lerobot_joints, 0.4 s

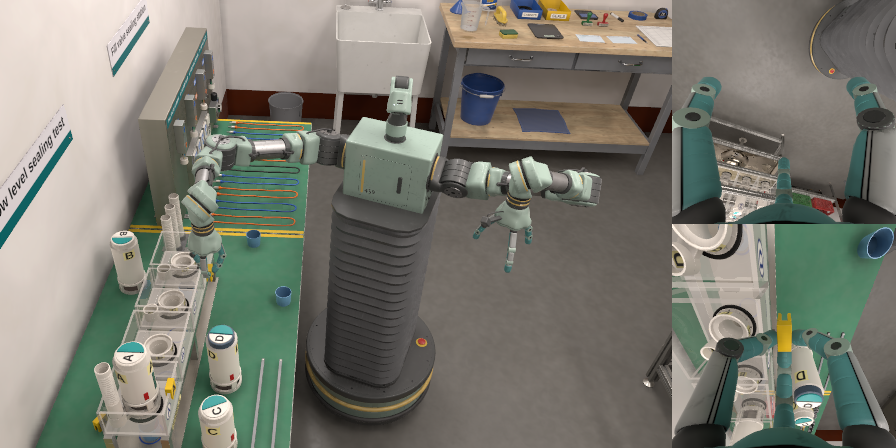R joints 106 47 -102 73 137 -113 -18, 570 -373 248, 0 0 -100, 16 99 0, 14, tips 0 -15 147, 14 8 147, -11 7 146. L joints 154 75 -117 118 -119 148 -119, 304 400 389, 0 0 -100, -26 -97 0, 142, tips 0 82 147, 71 -41 147, -71 -41 147. Torso joints 356. Base. Camera 1635 355 1447, -74 -24 -63, -35 94 5
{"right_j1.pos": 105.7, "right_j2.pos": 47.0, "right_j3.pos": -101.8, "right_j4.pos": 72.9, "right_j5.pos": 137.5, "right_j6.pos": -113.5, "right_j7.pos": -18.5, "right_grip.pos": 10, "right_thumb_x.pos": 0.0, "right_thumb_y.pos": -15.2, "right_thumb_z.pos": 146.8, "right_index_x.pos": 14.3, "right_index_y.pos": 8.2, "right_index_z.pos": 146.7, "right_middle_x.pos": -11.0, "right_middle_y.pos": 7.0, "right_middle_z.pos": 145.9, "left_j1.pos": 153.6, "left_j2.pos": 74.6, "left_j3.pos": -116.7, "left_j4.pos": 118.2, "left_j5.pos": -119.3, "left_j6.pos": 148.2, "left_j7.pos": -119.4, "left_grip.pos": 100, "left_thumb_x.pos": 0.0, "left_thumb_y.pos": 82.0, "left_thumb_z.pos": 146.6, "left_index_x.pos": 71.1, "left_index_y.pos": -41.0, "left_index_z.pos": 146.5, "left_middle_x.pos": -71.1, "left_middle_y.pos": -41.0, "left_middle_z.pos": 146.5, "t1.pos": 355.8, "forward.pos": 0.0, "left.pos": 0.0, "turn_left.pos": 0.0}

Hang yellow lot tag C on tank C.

{"right_j1.pos": 103.4, "right_j2.pos": 37.7, "right_j3.pos": -99.6, "right_j4.pos": 50.4, "right_j5.pos": 137.9, "right_j6.pos": -117.2, "right_j7.pos": -28.4, "right_grip.pos": 0, "right_thumb_x.pos": 1.0, "right_thumb_y.pos": -6.7, "right_thumb_z.pos": 142.8, "right_index_x.pos": 4.8, "right_index_y.pos": -0.3, "right_index_z.pos": 141.2, "right_middle_x.pos": -5.5, "right_middle_y.pos": 3.0, "right_middle_z.pos": 142.9, "left_j1.pos": 153.7, "left_j2.pos": 74.6, "left_j3.pos": -116.7, "left_j4.pos": 118.3, "left_j5.pos": -119.3, "left_j6.pos": 148.4, "left_j7.pos": -119.4, "left_grip.pos": 100, "left_thumb_x.pos": 0.0, "left_thumb_y.pos": 82.0, "left_thumb_z.pos": 146.6, "left_index_x.pos": 71.1, "left_index_y.pos": -41.1, "left_index_z.pos": 146.5, "left_middle_x.pos": -71.1, "left_middle_y.pos": -41.0, "left_middle_z.pos": 146.5, "t1.pos": 355.8, "forward.pos": 0.0, "left.pos": -0.1, "turn_left.pos": 0.0}
